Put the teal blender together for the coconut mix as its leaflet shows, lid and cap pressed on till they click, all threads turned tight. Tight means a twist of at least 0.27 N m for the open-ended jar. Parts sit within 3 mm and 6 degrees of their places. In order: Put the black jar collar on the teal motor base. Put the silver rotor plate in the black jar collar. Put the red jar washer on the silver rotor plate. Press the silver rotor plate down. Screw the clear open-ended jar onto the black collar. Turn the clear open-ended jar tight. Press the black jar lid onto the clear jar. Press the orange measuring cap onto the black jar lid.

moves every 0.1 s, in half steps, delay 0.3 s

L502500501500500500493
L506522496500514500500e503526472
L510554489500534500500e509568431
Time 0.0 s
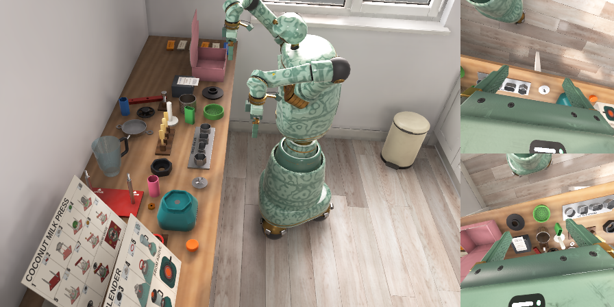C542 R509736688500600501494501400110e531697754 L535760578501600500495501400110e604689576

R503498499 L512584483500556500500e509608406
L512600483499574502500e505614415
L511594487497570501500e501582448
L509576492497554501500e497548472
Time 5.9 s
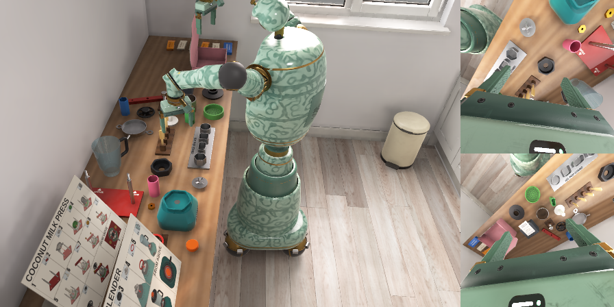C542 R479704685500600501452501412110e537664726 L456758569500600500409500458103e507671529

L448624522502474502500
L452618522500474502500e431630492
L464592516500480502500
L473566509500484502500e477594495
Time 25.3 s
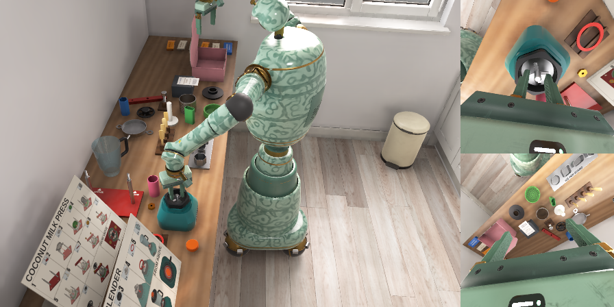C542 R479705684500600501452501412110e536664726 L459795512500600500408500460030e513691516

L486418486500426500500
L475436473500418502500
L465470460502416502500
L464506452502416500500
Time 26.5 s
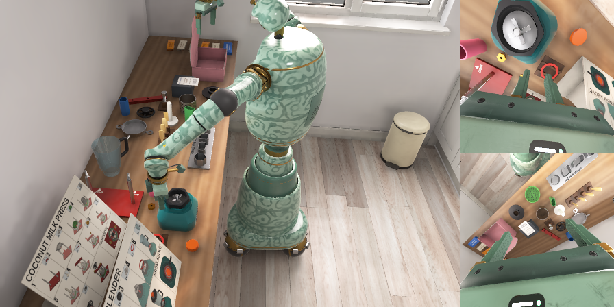C542 R479705684500600501452501412110e536664726 L446787493500600501534501406030e500690520

L487564459498416500500
L489572459498416500500
L492570467498426500500
L497564476498442500500
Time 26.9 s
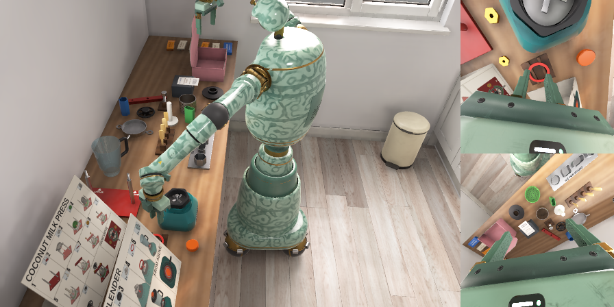C542 R479704684500600501452501412110e536664726 L443799485500600501582500443030e494704520

L499544488498464502500
L501520494498484502500
L502504498
L500500500
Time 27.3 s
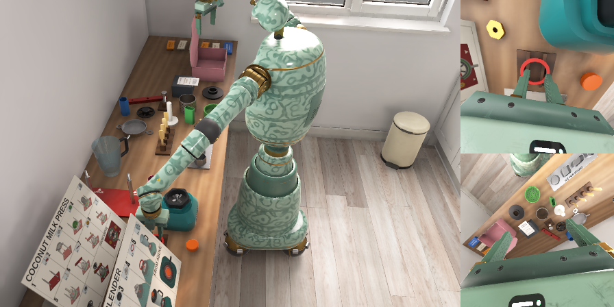C542 R479705684500600501452501412110e536664726 L441813479501600500599499489030e487722522

hold
hold
hold
L498500496500500500488
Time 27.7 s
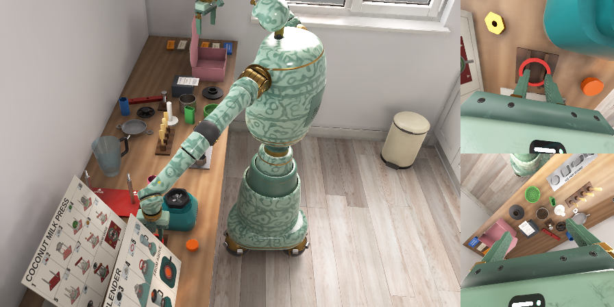C542 R479704684500600501452501412110e536664726 L441815478500600500600500493030e486725523

L495504493
L495510495
L498516496
L500518498
L502516498
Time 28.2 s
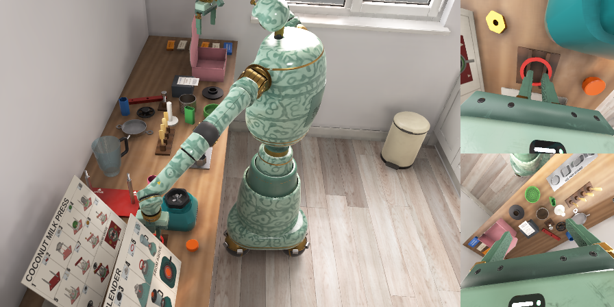C542 R479704684500600501452501412110e536664726 L440815478500600500600500493018e485728524

L502512500
L502508500
hold
hold
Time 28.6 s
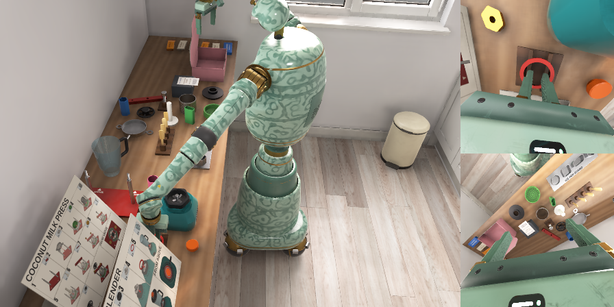C542 R479704684500600501452501412110e536664726 L439819477500600500600500493018e484735527

hold
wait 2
L500500500500500500516
hold
hold
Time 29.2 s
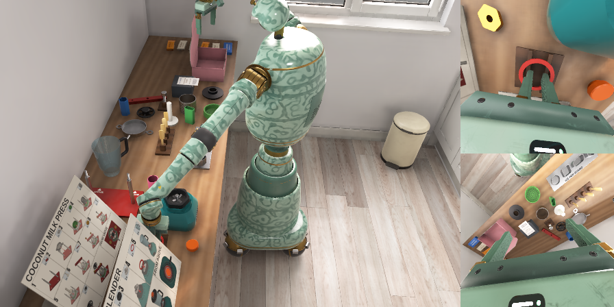C542 R479704684500600501452501412110e536664726 L439820477500600500600500493018e484736527

hold
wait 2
L500494500
L500482500
L496456502500506500500
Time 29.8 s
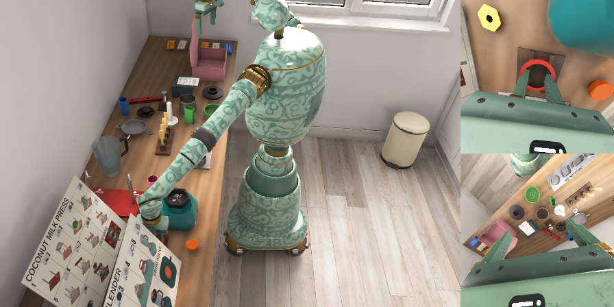C542 R479704684500600501452501412110e536664726 L439820477500600500600500493032e483737528

L493420509500518500500
L487396526500532500500
L478388549502542500500
L479402573502548500500
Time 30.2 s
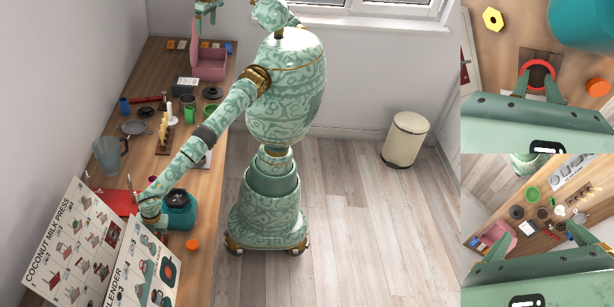C542 R479705684500600501452501412110e536664726 L439816477500600500600500491032e485730525

L491422596502552498500
L520444602500552498500
L555462590500546500500
L572478566502536500500
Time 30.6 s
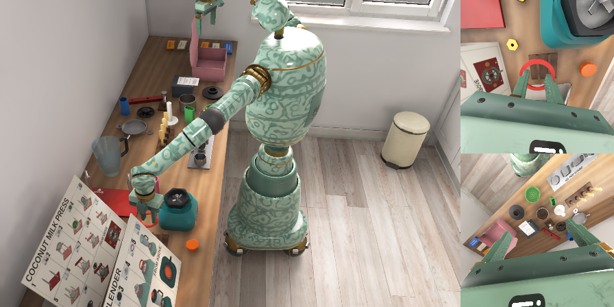C542 R479704684500600501452501412110e536664726 L436794487500600500593500464032e491707520

L563488539504524500500
L543494519504512498500
L523498509502506498500
L513498505
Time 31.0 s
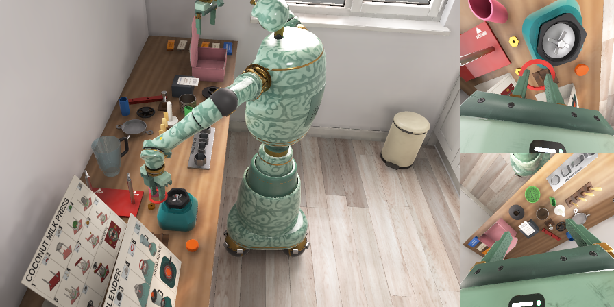C542 R479705685500600501452501412110e536664726 L445785505500600499577500436032e502689520

hold
hold
hold
hold
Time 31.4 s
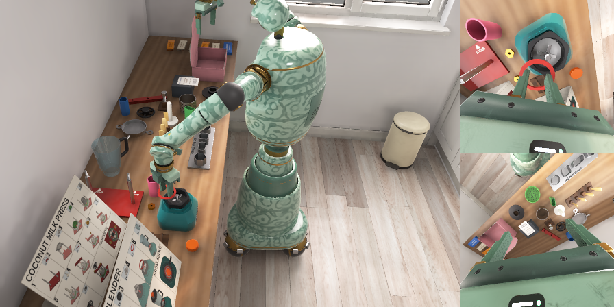C542 R479705684500600501452501412110e536664726 L451785508500600500573500431032e506685521

hold
L513502505
L523506509
L532510512
L534514512
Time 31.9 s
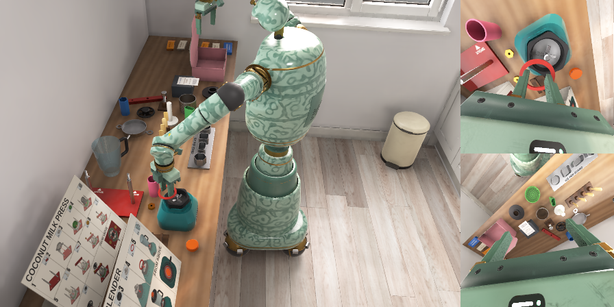C542 R479704684500600501452501412110e536664726 L451785508501600500573500431032e506685521

L527518511
L519520508
L510522503
L504522502
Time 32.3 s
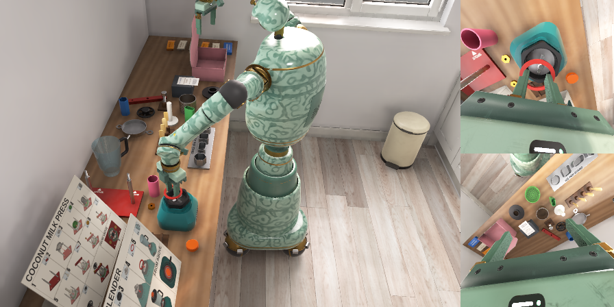C542 R479704684500600501452501412110e536664726 L457787510500600500573500431032e508683521

L500516500
L500508500
hold
hold
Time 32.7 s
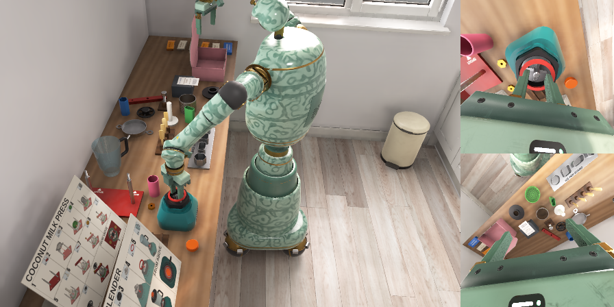C542 R479704684500600501452501412110e536664726 L460792511501600500573500431032e507684521

L500500500
L500504500
L500508500
L500508500
L500508500
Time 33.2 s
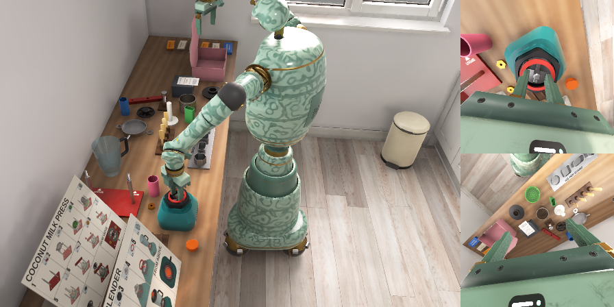C542 R479704684500600501452501412110e536664726 L459793511501600500573500431032e507685521

L502510500
L502510500
L500510500
L500508500
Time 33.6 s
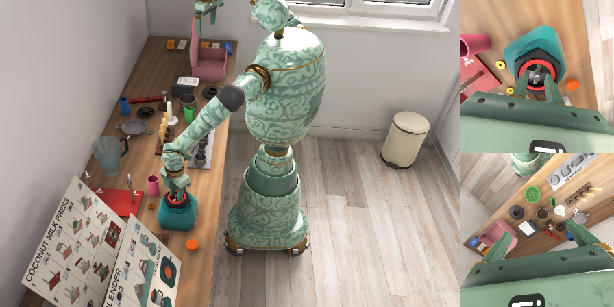C542 R479704684500600501452501412110e536664726 L459795511501600500573500431032e506686520

hold
L502502500
hold
hold
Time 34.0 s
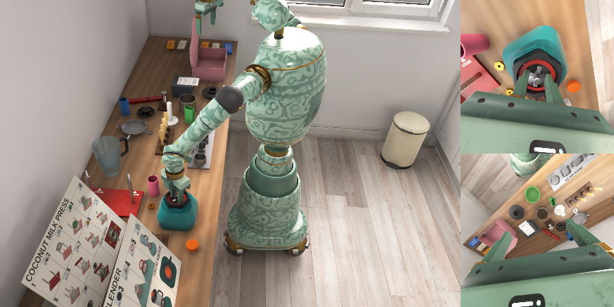C542 R479704684500600501452501412110e536664726 L459797511501600500573500431032e505687520

L502502500500502500490
hold
L500502500
hold
L500486500
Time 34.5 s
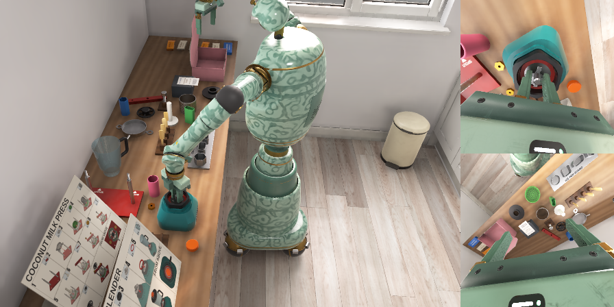C542 R479705685500600501452501412110e536664726 L459797511500600501572500431022e505687520

L500458500
L480440515500510500500
L443446543500532500500
L411462565500552500500
L396476575500564500500
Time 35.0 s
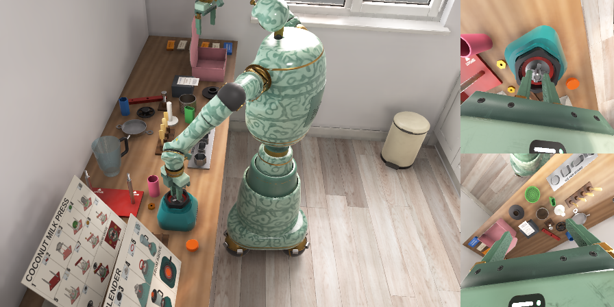C542 R479705684500600501452501412110e536664726 L459791511500600500572500430022e507685520

L394482577500572500500
L399486579500576500500
L401488580500580500500
L401492580502582500500
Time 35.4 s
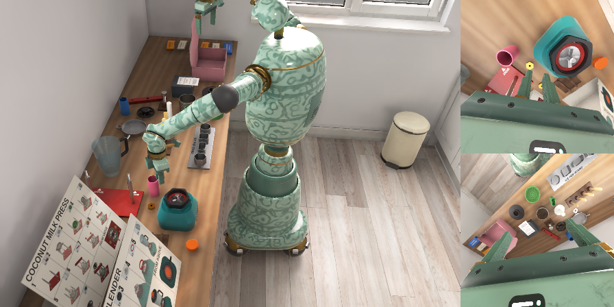C542 R479705684500600501452501412110e536664726 L437783527501600500532500405022e498690521

L403494580502582500500
L405496580502582500500e423668560
L405496582500582502500e411638595
L400494590500580502500
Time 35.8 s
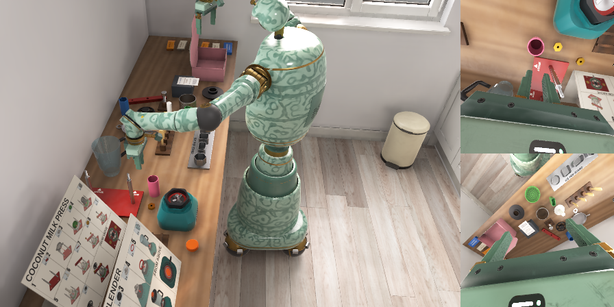C542 R479704684500600501452501412110e537664726 L418781541501600500479501402022e488707522

L404494592498574502500
L410492591498566502500
L425492577498552502500
L441492559498536502500
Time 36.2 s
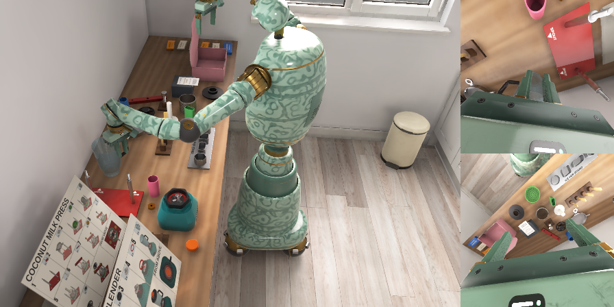C542 R479704684500600501452501412110e536664726 L397780559501600501428502430022e469736541

L462492537498520504500
L482492514498508504500
L494496501
hold
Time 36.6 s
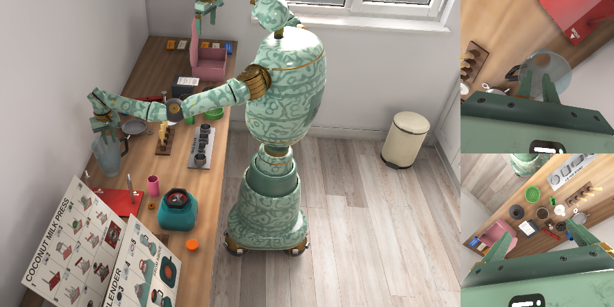C542 R479705685500600501452501412110e536664726 L382779574502600501409502458022e454733567

hold
hold
hold
hold
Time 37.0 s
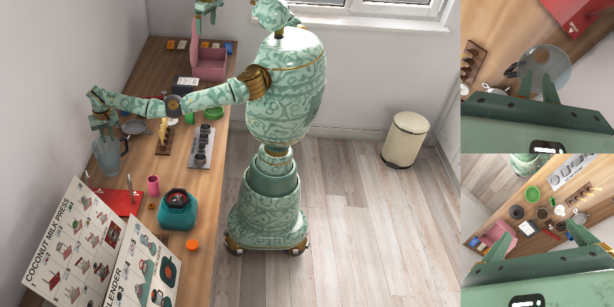C542 R479705684500600501452501412110e536664726 L381778574500600500408500460022e453731571

L500498498
hold
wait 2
L492504497500500500538
L485514494
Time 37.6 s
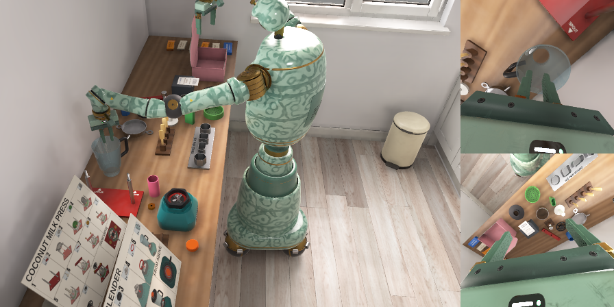C542 R479705684500600501452501412110e536664726 L381778574500600500408500460022e453731571

L487526495500502500500
L493526495e489468544
Le493480525
hold
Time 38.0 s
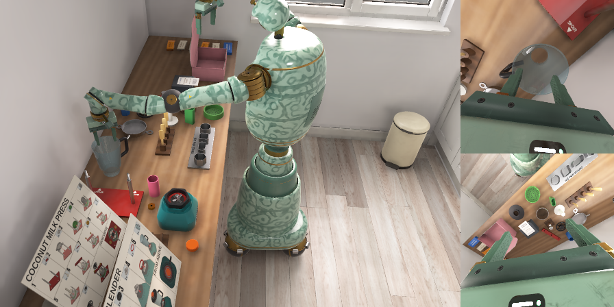C542 R479704684500600501452501412110e536664726 L379780573500600500409500460060e451728575

hold
hold
hold
hold
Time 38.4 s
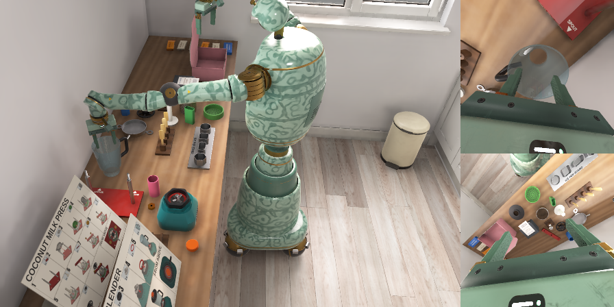C542 R479704684500600501452501412110e536664726 L378782573500600500408500460060e450724580

L502500500
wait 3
R500504500 L500506502e501516494
R500520500e496518502 L500522502e501546488
R498536500e493534507 L500538500e500572486
R498544502e493540511 L500544500500500498500e499578490
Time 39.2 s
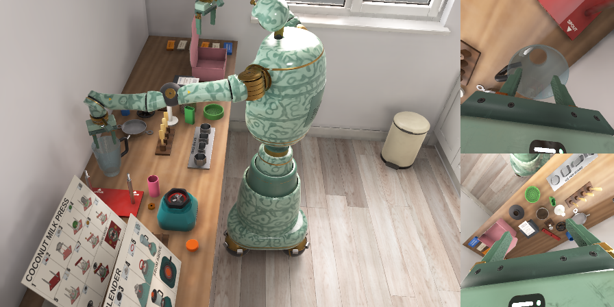C542 R479705684500600501452501412110e536664726 L378783573500600500408500460060e450724580

R500538502e495538509 L500538500e499580492
R506522499e498528504 L502522500e500566496
L502504498500500502500e500534500
hold
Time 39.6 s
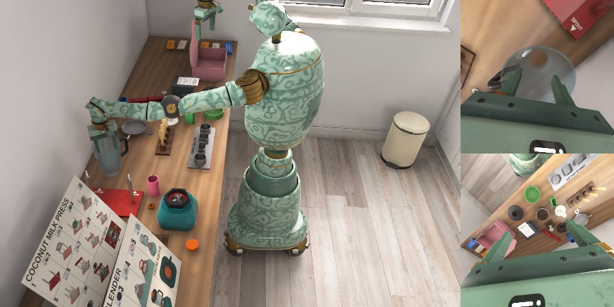C542 R479713685500600501452501412110e535670728 L378791573501600500408501460060e450737578

R504498498
hold
hold
L500500500500500500522
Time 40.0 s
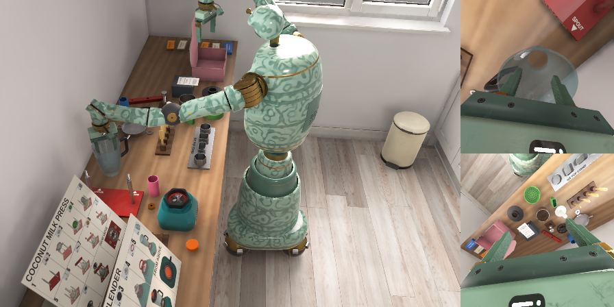C542 R479714684500600501452501412110e535673728 L378792573500600500408500460060e450745577

L502498500
hold
hold
hold
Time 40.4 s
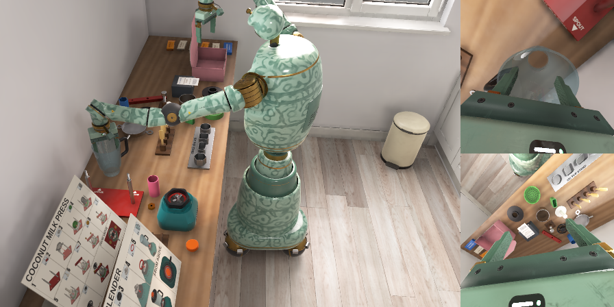C542 R479714684500600501452501412110e535673728 L378793573500600500408500460079e450745577

hold
L500480500
L500436500
L502408502500496500500
L510428499500488500500
L516458496500482500500
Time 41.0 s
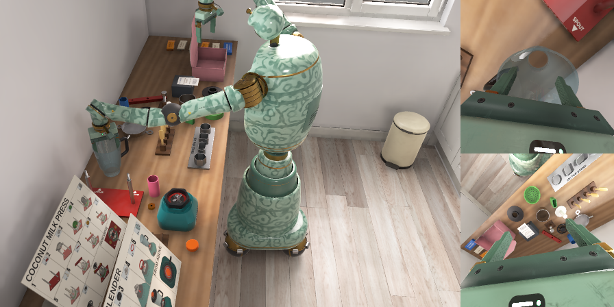C542 R479714684500600501452501412110e535673728 L378792573500600500408500460079e450745577

L515470492500480498500
L515470492500480498500
L517470494500480500500
L513468492498478502500e502508496
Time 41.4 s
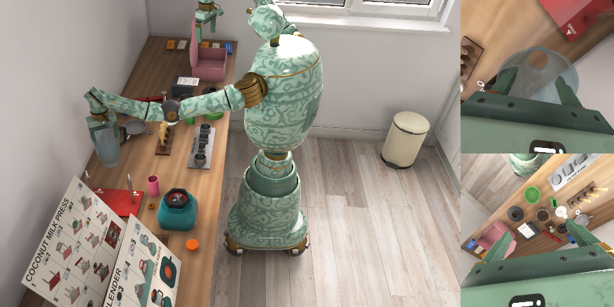C542 R479714684500600501452501412110e535673728 L379777572500600500412499453079e449743578

L511464491498478502500e506490453
L524466485500470502500e519486405
L544470477502458500500e532480383
L553474475502452498500e539472389
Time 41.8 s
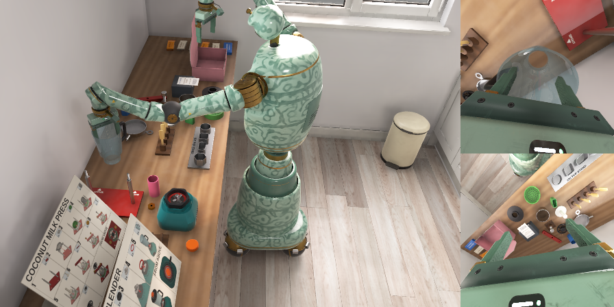C542 R479714684500600501452501412110e535673728 L382771571499600499420499440079e450744578

L557472473502446498500
L567474468502432498500
L576476461500420500500
L577480455500416500500
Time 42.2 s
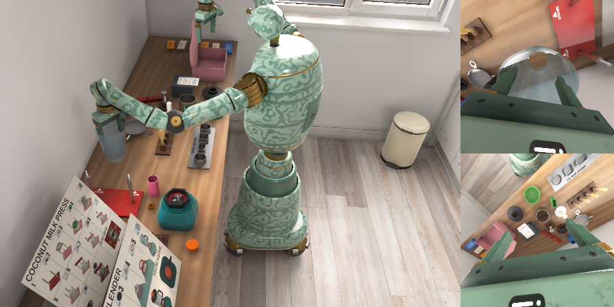C542 R479714684500600501452501412110e535673728 L390766567499600499439499421079e456740557

L575482455502416500500
L571486457502416500500
L569488457502418500500
L567488454502418500500
